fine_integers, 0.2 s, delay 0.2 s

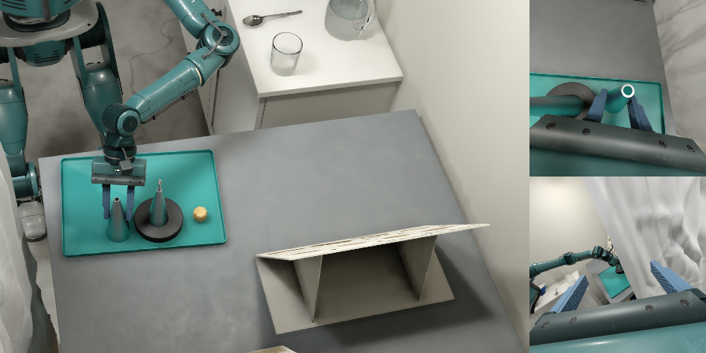R 358 -324 290, 57 82 -7, 80 -57 -17, 110. L 590 40 77, 57 -20 -80, -34 -94 0, 36. Base. Camera 1453 -143 1530, -49 30 -82, 35 93 13
35835,-32437,29017,-17349,-7219,-14744,11000,58959,4028,7686,28361,-5018,9524,3622,0,0,0

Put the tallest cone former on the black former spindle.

35833,-32436,29019,-17349,-7220,-14744,11000,58922,4178,12756,28379,-4957,9536,2623,-9,6,1
